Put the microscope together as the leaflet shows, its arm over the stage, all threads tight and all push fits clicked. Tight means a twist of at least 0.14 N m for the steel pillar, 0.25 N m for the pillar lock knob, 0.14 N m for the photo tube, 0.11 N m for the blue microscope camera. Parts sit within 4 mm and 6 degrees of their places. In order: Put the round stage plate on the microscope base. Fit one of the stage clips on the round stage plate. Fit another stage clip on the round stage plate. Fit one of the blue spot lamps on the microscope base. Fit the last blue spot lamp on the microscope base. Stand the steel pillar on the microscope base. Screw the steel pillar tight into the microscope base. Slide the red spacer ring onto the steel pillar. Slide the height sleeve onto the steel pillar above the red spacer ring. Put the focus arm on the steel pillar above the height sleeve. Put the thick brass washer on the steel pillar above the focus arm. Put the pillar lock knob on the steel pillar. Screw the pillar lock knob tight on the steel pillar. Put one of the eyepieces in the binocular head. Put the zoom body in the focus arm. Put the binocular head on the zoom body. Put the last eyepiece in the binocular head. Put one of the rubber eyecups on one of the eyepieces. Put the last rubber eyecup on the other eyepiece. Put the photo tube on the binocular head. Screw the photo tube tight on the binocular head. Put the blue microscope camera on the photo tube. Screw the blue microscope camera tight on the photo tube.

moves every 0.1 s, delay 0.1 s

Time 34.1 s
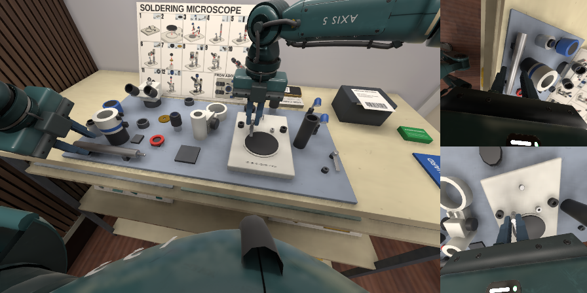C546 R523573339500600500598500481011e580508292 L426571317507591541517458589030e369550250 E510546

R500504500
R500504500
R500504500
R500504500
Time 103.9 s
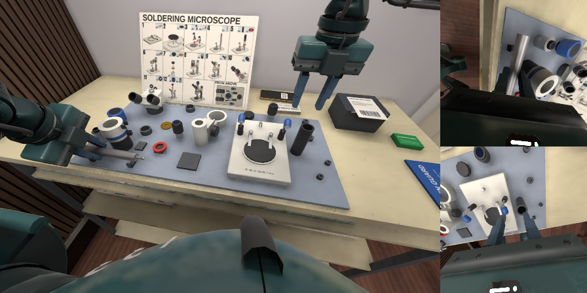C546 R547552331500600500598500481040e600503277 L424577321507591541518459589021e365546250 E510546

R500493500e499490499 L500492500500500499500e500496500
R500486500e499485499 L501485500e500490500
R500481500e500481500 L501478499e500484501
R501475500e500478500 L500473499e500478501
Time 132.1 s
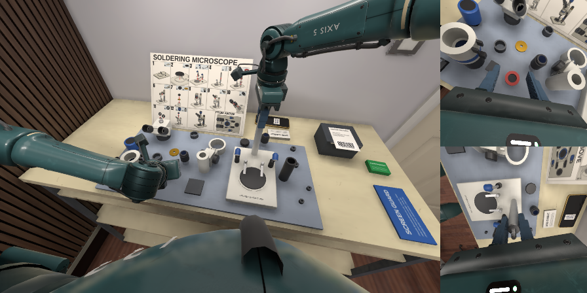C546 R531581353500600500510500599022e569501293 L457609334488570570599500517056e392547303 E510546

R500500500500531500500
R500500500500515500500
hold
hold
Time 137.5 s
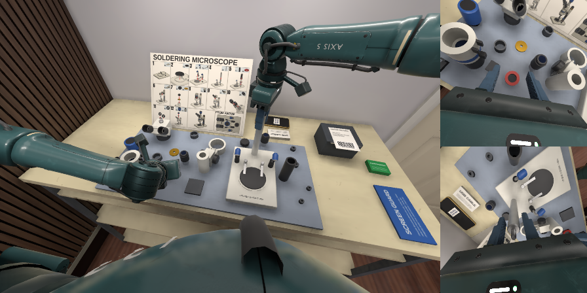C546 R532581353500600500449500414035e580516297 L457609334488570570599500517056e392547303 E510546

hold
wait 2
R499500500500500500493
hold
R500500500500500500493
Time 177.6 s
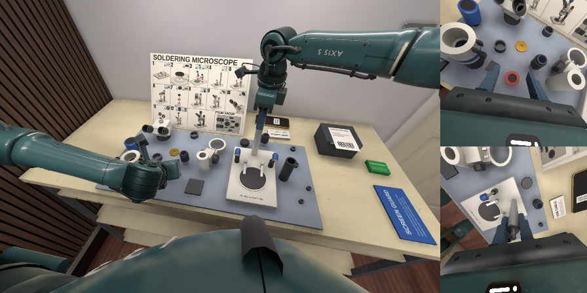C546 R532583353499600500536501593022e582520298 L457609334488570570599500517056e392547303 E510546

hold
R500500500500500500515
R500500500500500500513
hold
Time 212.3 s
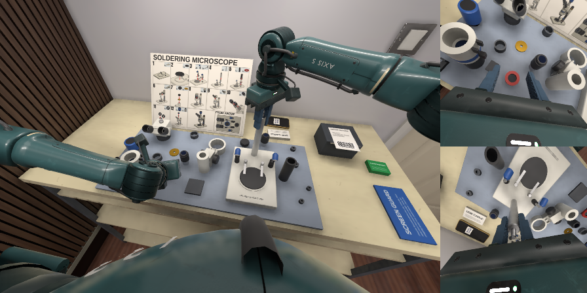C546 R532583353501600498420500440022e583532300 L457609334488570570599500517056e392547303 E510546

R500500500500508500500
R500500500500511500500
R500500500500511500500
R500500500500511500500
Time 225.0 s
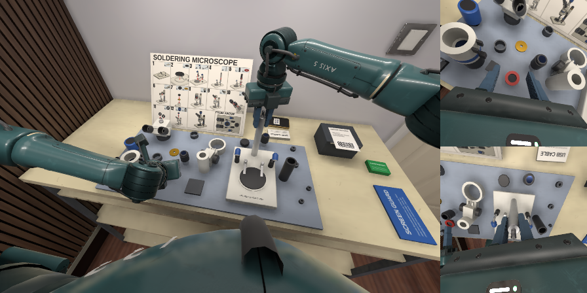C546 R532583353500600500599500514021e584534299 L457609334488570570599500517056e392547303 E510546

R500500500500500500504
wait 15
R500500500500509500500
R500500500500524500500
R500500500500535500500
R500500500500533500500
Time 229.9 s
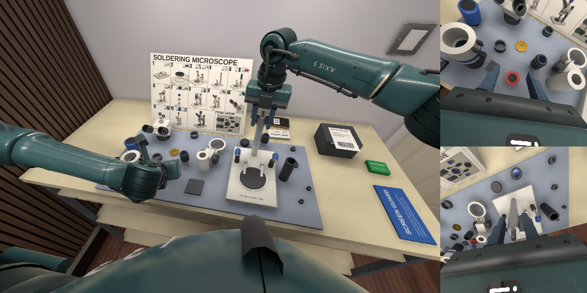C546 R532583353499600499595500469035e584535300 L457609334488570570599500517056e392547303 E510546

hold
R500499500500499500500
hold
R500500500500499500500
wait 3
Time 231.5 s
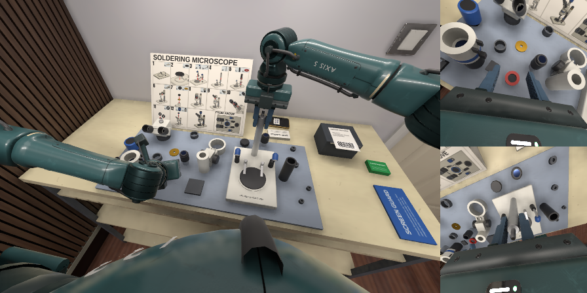C546 R532583353499600499595500470023e584535299 L457609334488570570599500517056e392547303 E510546

hold
R500500500500500500493
R500500500500500500504
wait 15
R500500500500502500500
R500500500500506500500
R500500500500510500500
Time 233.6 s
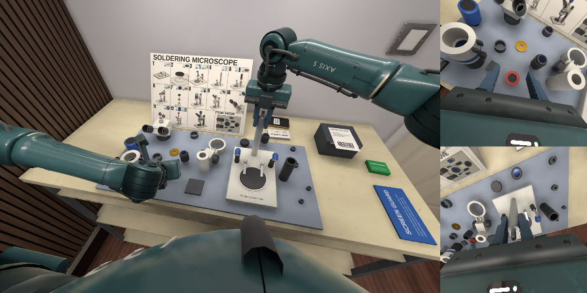C546 R532583353499600499595500469022e584535300 L457609334488570570599500517056e392547303 E510546

R500500500500510500500
R500500500500507500500
R500500500500505500500
R500500500500505500500
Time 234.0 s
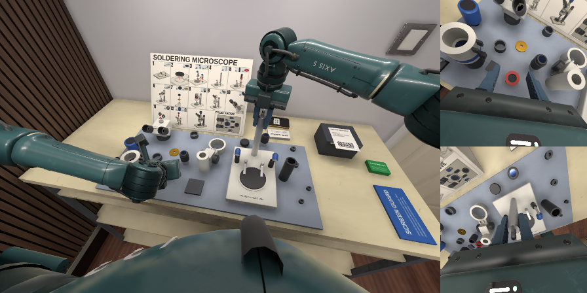C546 R532583353499600499591500458022e584534300 L457609334488570570599500517056e392547303 E510546

R500500500500504500500
R500500500500504500500
R500500500500504500500
R500500500500504500500
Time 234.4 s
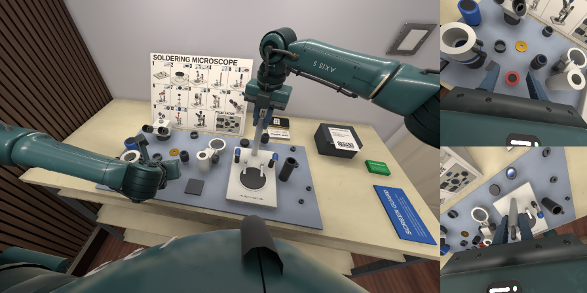C546 R532583353499600499588500453022e584534300 L457609334488570570599500517056e392547303 E510546

R500500500500504500500
R500500500500499500500
hold
hold
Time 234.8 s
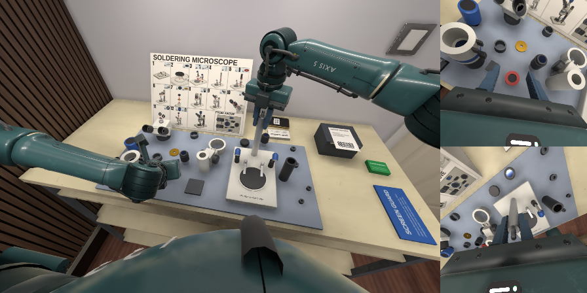C546 R532583353499600499587500450022e584534300 L457609334488570570599500517056e392547303 E510546

hold
hold
R500500500500500500515
R500500500500500500513
hold
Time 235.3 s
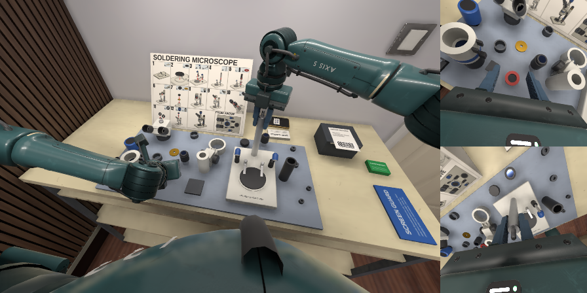C546 R532583353499600499587500451027e584534300 L457609334488570570599500517056e392547303 E510546

hold
hold
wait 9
R500500500500496500500
R500500500500489500500
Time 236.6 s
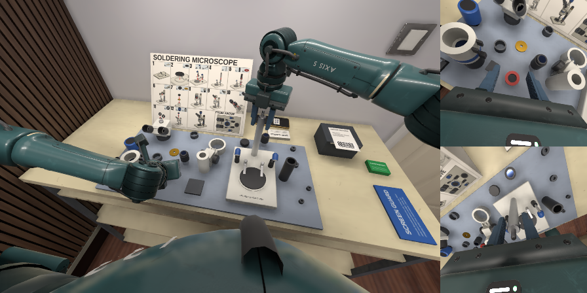C546 R532583353499600499587500452035e584534300 L457609334488570570599500517056e392547303 E510546

R500500500500484500500
R500500500500486500500
hold
hold
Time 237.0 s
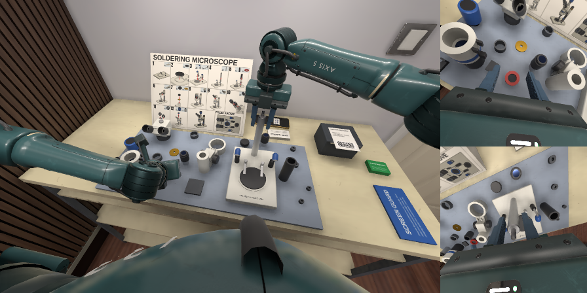C546 R532583353500600499595500469035e584535300 L457609334488570570599500517056e392547303 E510546

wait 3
R500500501
hold
R500500500
hold
hold
R500500500500500500465
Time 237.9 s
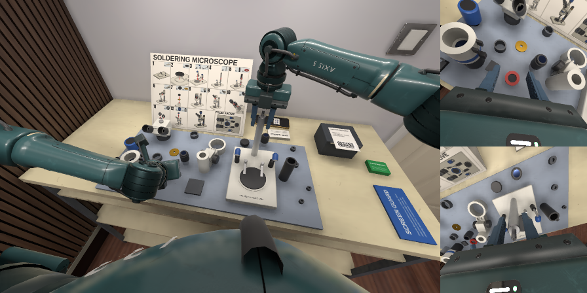C546 R532583353500600499595500469035e584535300 L457609334488570570599500517056e392547303 E510546

hold
hold
hold
hold
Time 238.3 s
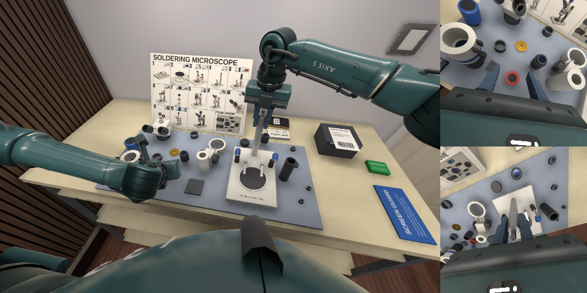C546 R532583353500600499595500469022e584535300 L457609334488570570599500517056e392547303 E510546

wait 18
R500500500500502500500
R500500500500507500500
R500500500500511500500
R500500500500496500500
R500500500
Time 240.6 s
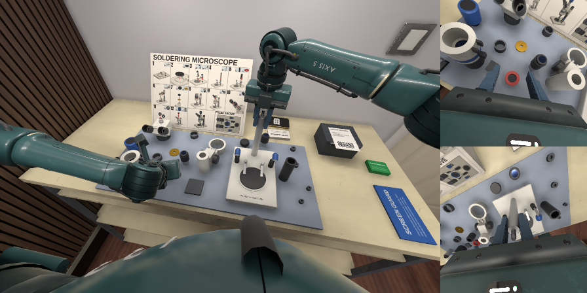C546 R532583353499600499592500462021e584534300 L457609334488570570599500517056e392547303 E510546

R500500500500496500500
hold
hold
R500500500500500500514
R500500500500500500513
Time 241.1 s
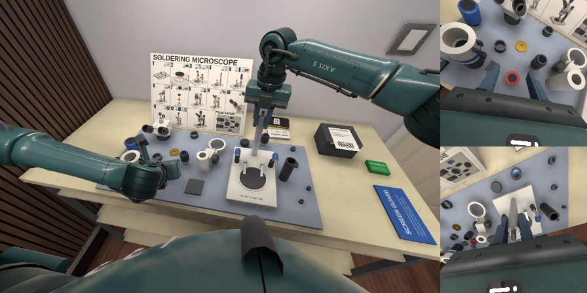C546 R532583353500600499595500469022e584535300 L457609334488570570599500517056e392547303 E510546

hold
hold
hold
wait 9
R499499495
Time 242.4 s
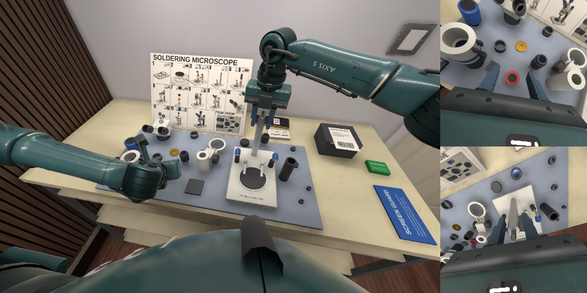C546 R532583353500600499595500469035e584535300 L457609334488570570599500517056e392547303 E510546

R497498490 L500501500
R495496484
R494495480500499500513 L500502500
R496495479502498500500 L501503500
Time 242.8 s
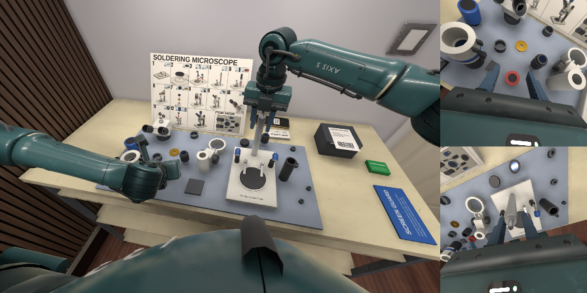C546 R530582348500600499595500469035e586534299 L457609334488570570599500517056e392547303 E510546

R500497481504496500500 L501504500
R505499485506492500500 L500503500
R509501489508489500500 L500503500
R511503491509488500500 L500504500
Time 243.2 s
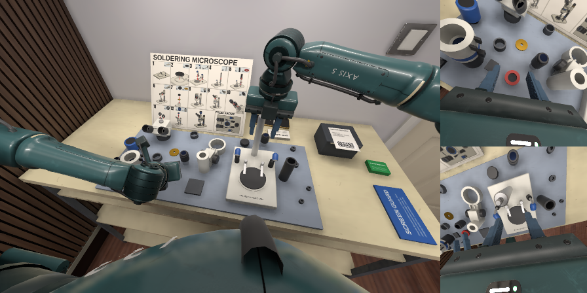C546 R531581341500600506597502477048e592534296 L457611334488570570599500517056e393548303 E510546

R512504491509487500500 L501504500
R513503492509487500500 L501504500
R513502493509488500500 L500504500
R513502492509488500500 L500504500
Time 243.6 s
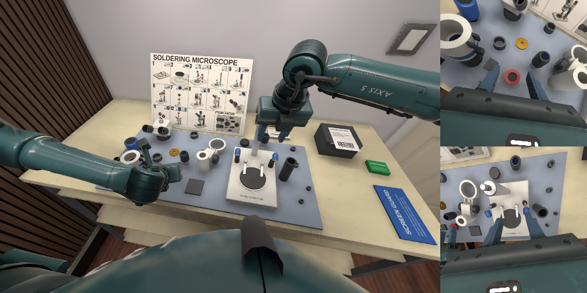C546 R536582337497598520600504497048e602535290 L457613334488570570599500517056e393549303 E510546

R512502491510488500500 L500503500
R512503491510488501500 L500503500
R512503492509488501500 L500503500
R512503493509488500500 L500503500
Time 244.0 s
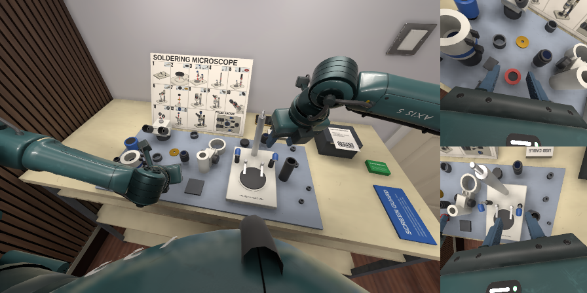C546 R542583333491594534599504516048e612537282 L457614334488570570599500517056e394549303 E510546

R512504494510488500500 L500504500
R513508494510488501500 L500504500
R512511496510488503500 L500504500e503498503
R511513499510489504500 L501504500e504496504
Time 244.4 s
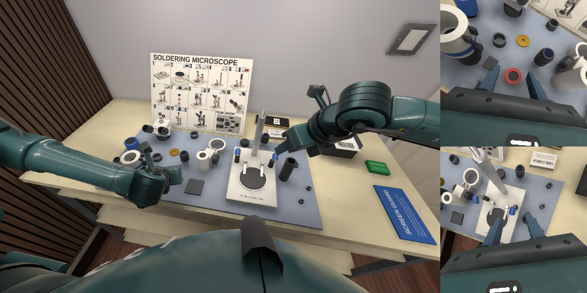C546 R547586331483588545594501534048e621540272 L457616334488570570599500517056e394550304 E510546

R510516500510490504500 L501504501e504496504
R509516500509490504500 L500504501e504496504
R509516501508490505500 L501504501e504498504
R508513502508492504500 L501503500e504497504
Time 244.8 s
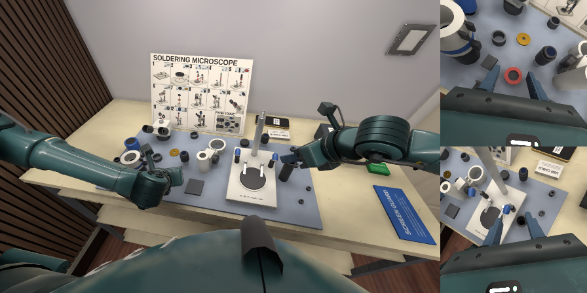C546 R551592331470579553588501548048e628545259 L457618335488570570599500517056e396549305 E510546

R507510502507494503500 L500503500e504496504
R506507501505495502500 L500502500e503497503
R505505501503497502500 L500501500
hold
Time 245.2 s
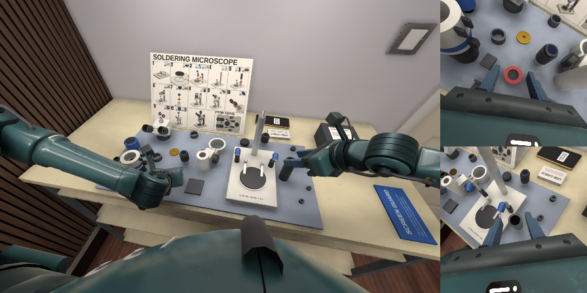C546 R554596331462573557583500556048e631547251 L458618335488570570599500517056e397547307 E510546

L500501500
R500500500500500500500
hold
L500500500500500500460
R499502500 L500500500500500500460
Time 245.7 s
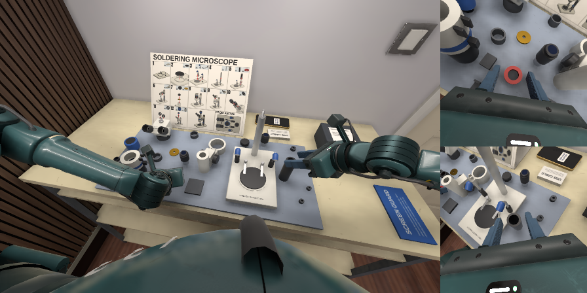C546 R554597331461572557582500557048e632547250 L458618335488570570599500517056e397547307 E510546

R499504500 L500500500500500500460
R499506501 L500500500500500500460
R498508501 L500500500500500500461
R498509501
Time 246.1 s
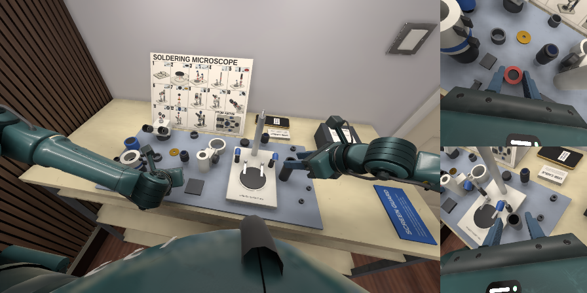C546 R554598331461572557583500556048e631548250 L458618335488570570599500517037e397547307 E510546

R498509502
R498509502
R498509502
R499507501
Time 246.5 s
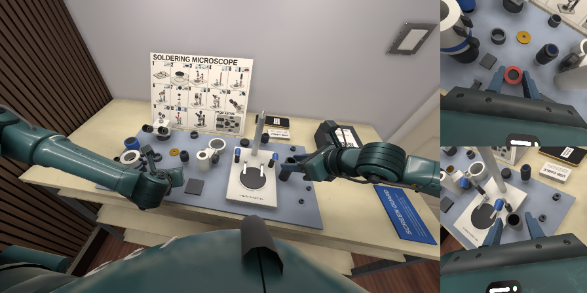C546 R553602332461572557582500557048e631550252 L458619335488570570599500517036e397547307 E510546

R500504501
hold
hold
hold
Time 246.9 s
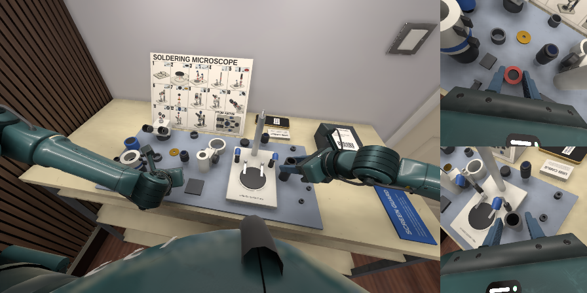C546 R553604333461572557583500557048e630551252 L458619335488570570599500517036e397547307 E510546

R500501501
R501501502500499500460
R501501501500499500460
R501500500500500500460
R500500500500500500466
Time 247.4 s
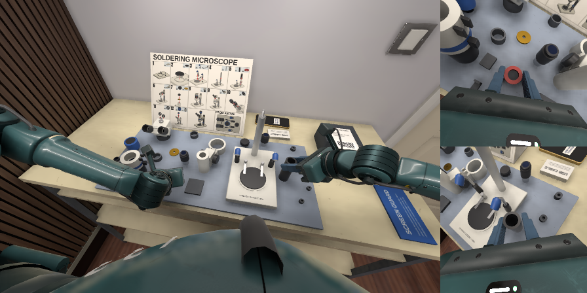C546 R553604333460572557582500557032e630551252 L458618335488570570599500517036e397547307 E510546

hold
hold
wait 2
R499499500 L500495500500501500500
R499497500 L500490500
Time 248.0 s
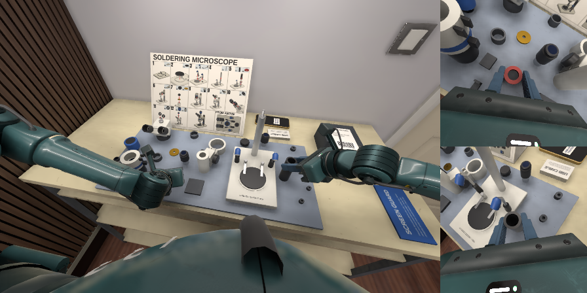C546 R553604333460572557582500557031e630551252 L458618335488570570599500517036e397547307 E510546

R500495500 L501485501500502500500
R501494501 L501482502500502500500
R501494501 L502478503500503500500
R501493500 L504475504500504501500
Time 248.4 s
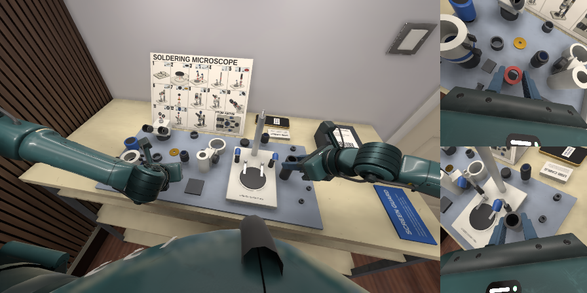C546 R553602333460572557582500557031e630550252 L458611335490571570599500514036e395544306 E510546

R500491499 L508472506500505501500
R500491499 L513472507500506500500
R500491500 L518473508500507500500
R500491500 L522474510500508500500
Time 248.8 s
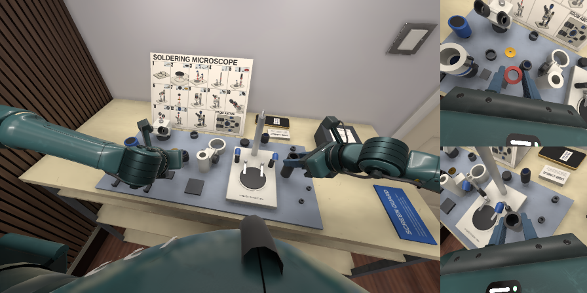C546 R553599333460572557582500557031e631549252 L462599338495571571600501506036e394537304 E510546

R501491500 L524474510500508500500e510482507
R501491500500501500500 L524474510500507500500e510481507
R502490500e501494499 L523474510500507499500e510483505
R502490500 L522474509500507499500
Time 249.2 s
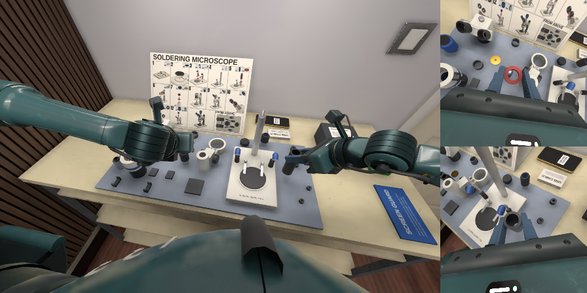C546 R553595333461572557582500557031e631547252 L473588342503571571600501494036e398530307 E510546

R502490500 L522473509500508500500
R502491500500501500500 L522474509500508500500
R503491500 L522474509500508500500
R503491500500501500500 L522476508501508500500
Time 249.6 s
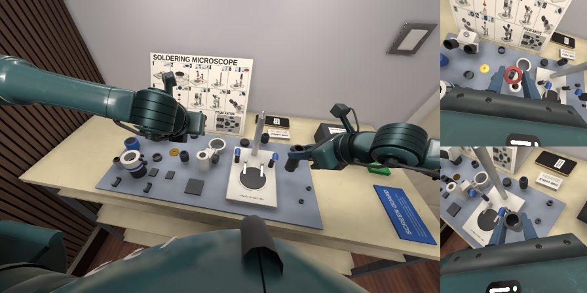C546 R555591333461572557583500556031e631545251 L482577346512571570599500483036e401524309 E510546

R504491500500502501500 L524479507501507500500
R504491500 L527482507500507500500
R504491500500501500500 L530485507500508500500
R504491500500502500500 L532488506500509500500
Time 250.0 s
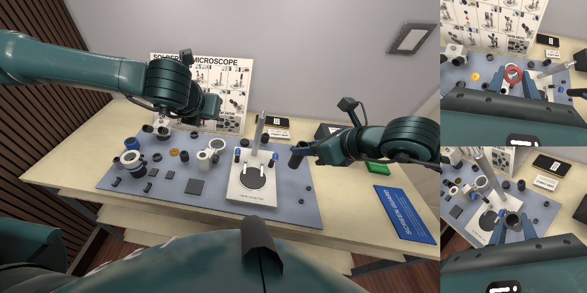C546 R556587333462572558584501554031e632544250 L493568349519571568596501472036e407519311 E510546

R504491501 L533490506500509499500
R504491501500502500500 L534493505500508499500
R505492500 L534495504500508500500e524494508
R505492499500502500500 L535496503500509500500
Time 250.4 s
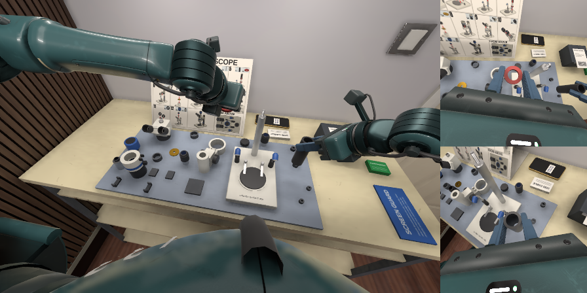C546 R558583333464572559586501552031e632543249 L508564352528571565592500460036e416517315 E510546

R505492499 L535496503500509500500
R504491500500501500500 L535497502500508500500
R504491500500502500500 L535497502500508499500
R504492500 L533498501500508499500
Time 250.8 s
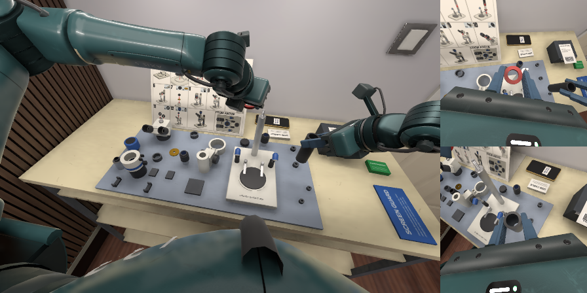C546 R560579333465572560587501550031e633542247 L523563353536571561586501449036e427515318 E510546

R503493500500501500500 L524505501501506500500
R503493500500502500500 L515512502501504500500
R503493500 L507517502
R503494501 L502518501
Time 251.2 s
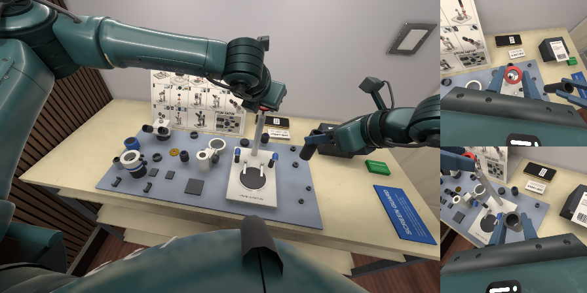C546 R561576333467572561588501547031e633541246 L533566354541570558581501442036e435517320 E510546

R503496501500501500500 L500516500
R502498500 L500512500
R501499500 L500506500
hold
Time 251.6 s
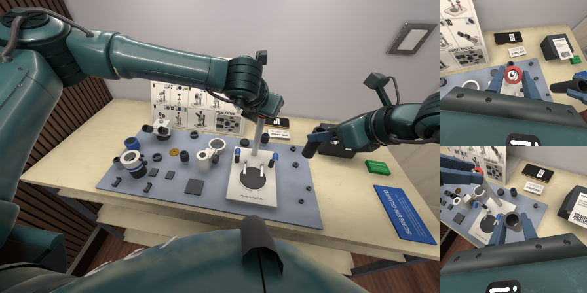C546 R563575333467572561589501546031e633540246 L533572354541570558581501442036e436521321 E510546

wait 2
L499500501
L499500502
L499500503
hold
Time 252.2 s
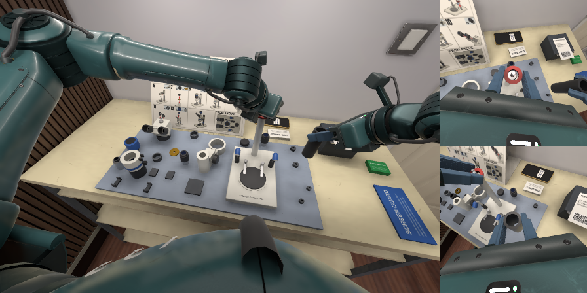C546 R563575333467572561589501546031e633540246 L533572354541570558581501442036e436521321 E510546

hold
L500501500
L500502500
L499502500
